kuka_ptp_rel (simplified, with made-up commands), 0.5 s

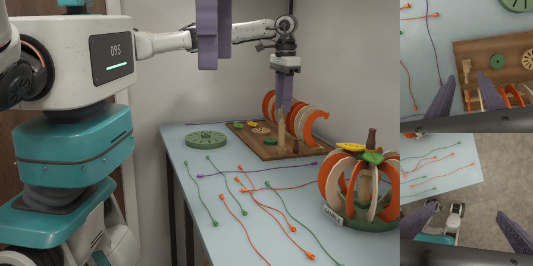R joints 152 34 -123 93 -42 97 -133, 396 -191 404, 0 0 -100, 0 -100 0, 128. L joints 93 63 -84 74 -91 98 -144, 504 469 170, 0 -1 -100, -41 91 0, 46. Torso joints 355. Base. Camera 487 -731 459, -20 93 -30, 98 21 -2

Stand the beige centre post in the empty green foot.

R: PTP_REL {A1 0.03, A2 0.06, A3 0.00, A4 0.15, A5 -0.02, A6 -0.07, A7 0.07}
L: PTP_REL {A1 -5.48, A2 0.52, A3 -3.92, A4 0.64, A5 -0.02, A6 -9.16, A7 0.10}
